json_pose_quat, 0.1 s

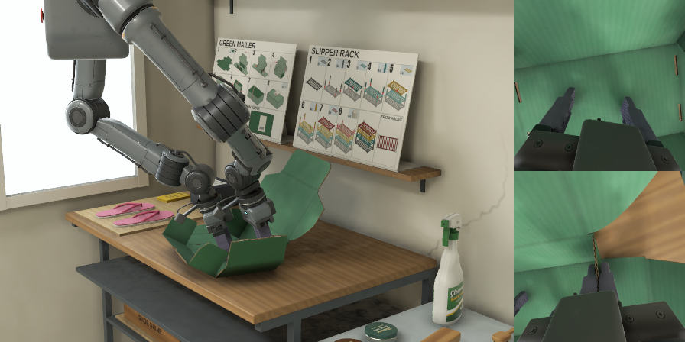R 418 -45 66, 31 6 -95, 17 -99 0, 7. L 340 82 19, 33 -7 -94, -20 -98 0, 74. Base. Camera -10 -1869 695, 21 95 -23, 98 -22 0
{"right": {"position": [0.418, -0.045, 0.066], "rotation": [0.016, -0.984, -0.082, -0.160], "gripper": 0.007}, "left": {"position": [0.340, 0.082, 0.019], "rotation": [0.018, 0.980, -0.098, 0.172], "gripper": 0.074}, "base": [0.000, 0.000, 0.000]}

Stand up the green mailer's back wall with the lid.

{"right": {"position": [0.394, -0.047, 0.047], "rotation": [0.014, -0.984, -0.091, -0.155], "gripper": 0.000}, "left": {"position": [0.339, 0.085, 0.010], "rotation": [0.017, 0.980, -0.093, 0.174], "gripper": 0.075}}
